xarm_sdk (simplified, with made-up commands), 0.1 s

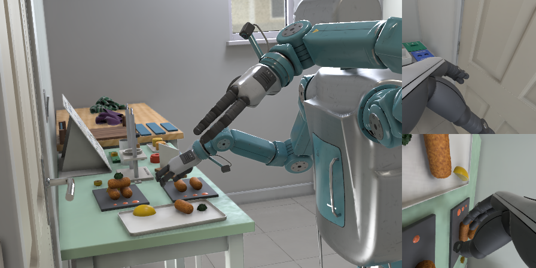R 510 -424 69, 40 -63 -67, 85 53 2, 35, tips 15 21 125, 21 72 126, 4 72 126. L 465 329 378, 73 -21 -65, -25 -97 3, 96, tips 15 12 123, 21 -106 124, 4 -106 125. Base. Camera 564 1204 537, -10 -98 -20, -99 11 -5
right.set_servo_cartesian([510.4, -423.9, 68.9, 178.6, 48.2, 121.0])
right.set_gripper_position(313)
right.move_thumb(14.7, 21.5, 124.7)
right.move_index(21.1, 71.7, 126.0)
right.move_middle(3.5, 72.1, 125.7)
left.set_servo_cartesian([465.1, 328.6, 378.3, 177.3, -49.4, -12.4])
left.set_gripper_position(850)
left.move_thumb(15.1, 11.9, 123.1)
left.move_index(21.2, -105.6, 124.3)
left.move_middle(4.1, -106.2, 125.3)
base.move(0.0, 0.0, 0.0)

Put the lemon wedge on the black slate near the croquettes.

right.set_servo_cartesian([523.0, -400.8, 71.3, 177.3, 47.5, 129.2])
right.set_gripper_position(316)
right.move_thumb(14.9, 21.6, 124.8)
right.move_index(21.1, 71.6, 126.0)
